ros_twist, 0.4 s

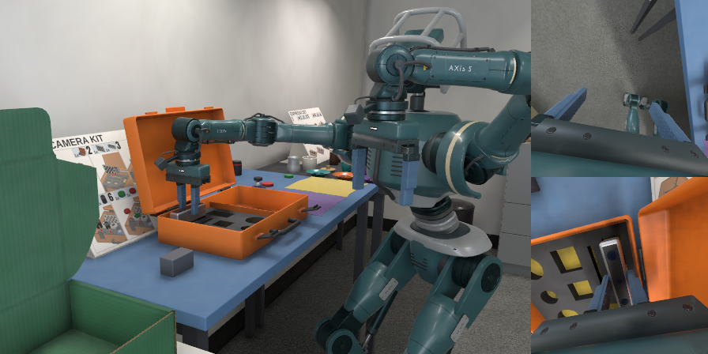R 623 -194 73, 0 -1 -100, 56 -83 1, 29. L 461 352 229, 0 0 -100, 0 -100 0, 110. Base. Camera 1002 941 417, -46 -86 -21, -88 47 1

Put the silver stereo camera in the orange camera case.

right_twist: {linear: {x: 0.001, y: 0.000, z: -0.021}, angular: {x: 0.00, y: 0.00, z: 0.00}}
right_gripper: {position: 0.021}
left_twist: {linear: {x: 0.000, y: 0.000, z: 0.000}, angular: {x: 0.00, y: 0.00, z: 0.00}}
left_gripper: {position: 0.110}
cmd_vel: {linear: {x: 0.000, y: 0.000}, angular: {z: 0.000}}
